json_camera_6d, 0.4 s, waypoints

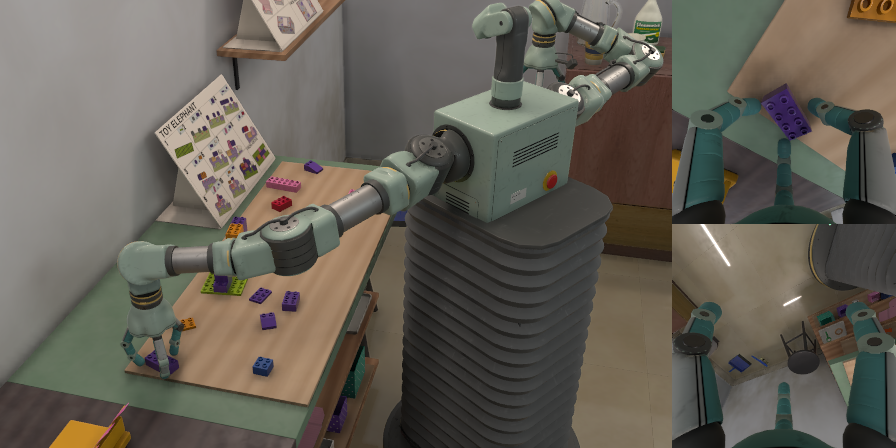R 553 -349 2114, 3 85 52, -96 17 -23, 142, tips 0 -82 147, 71 41 147, -71 41 147. L -355 274 1540, 3 85 52, 57 -44 69, 61, tips 0 39 147, 33 -19 146, -33 -19 146. Base. Camera 1056, -3 -85 -52
{"right": {"position": [0.553, -0.349, 2.114], "rotation": [0.287, 0.496, -0.820, -0.958, 0.173, -0.230], "gripper": 0.142, "thumb": [0.000, -0.082, 0.147], "index": [0.071, 0.041, 0.147], "middle": [-0.071, 0.041, 0.147]}, "left": {"position": [-0.355, 0.274, 1.540], "rotation": [-0.819, -0.279, 0.502, 0.573, -0.439, 0.692], "gripper": 0.061, "thumb": [0.000, 0.039, 0.147], "index": [0.033, -0.019, 0.146], "middle": [-0.033, -0.019, 0.146]}, "base": [0.000, 0.000, 0.000]}

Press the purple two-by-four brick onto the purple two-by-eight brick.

{"right": {"position": [0.553, -0.349, 2.114], "rotation": [0.287, 0.496, -0.820, -0.958, 0.173, -0.230], "gripper": 0.142, "thumb": [0.000, -0.082, 0.147], "index": [0.071, 0.041, 0.147], "middle": [-0.071, 0.041, 0.147]}, "left": {"position": [-0.355, 0.274, 1.540], "rotation": [-0.819, -0.279, 0.501, 0.573, -0.439, 0.692], "gripper": 0.045, "thumb": [0.000, 0.027, 0.147], "index": [0.023, -0.013, 0.146], "middle": [-0.023, -0.014, 0.146]}, "base": [0.000, 0.000, 0.000]}
